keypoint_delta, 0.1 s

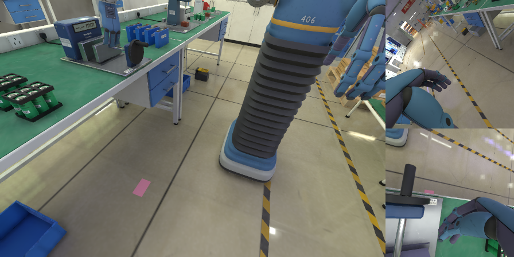R -337 242 810, -44 79 42, 34 58 -74, 0, tips 15 38 143, 23 49 142, 6 47 142, -10 46 138. L 271 113 301, 0 100 0, 35 0 94, 116, tips 15 27 139, 23 -111 142, 6 -111 142, -10 -112 137. Camera 1181, 5 67 75, 100 -8 0

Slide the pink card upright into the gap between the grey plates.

R514499484501501499500500498t500504500i500498499m500498500r500500500 L500500500500500500500500500
